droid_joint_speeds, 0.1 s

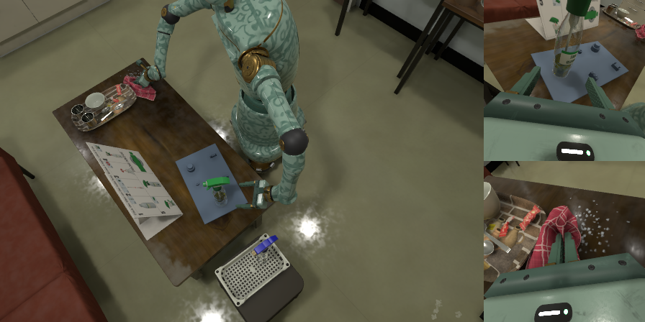R joints 78 34 -110 71 25 -75 -34, 665 -352 519, 68 -46 -57, -56 -83 0, 4. L joints 58 93 -121 85 -103 -74 31, 336 537 610, 80 -41 -44, -46 -89 0, 88. Torso joints 123. Base. Camera 436 998 1866, -11 -44 -89, -94 33 -4

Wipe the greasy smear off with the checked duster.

[0.02, 0.39, -0.06, 0.00, -0.29, 0.45, -0.08, 0.96, 0.00, 0.00, 0.00, 0.00, 0.00, 0.00, 0.00, 0.20, 0.000, 0.000, 0.000, 0.00]
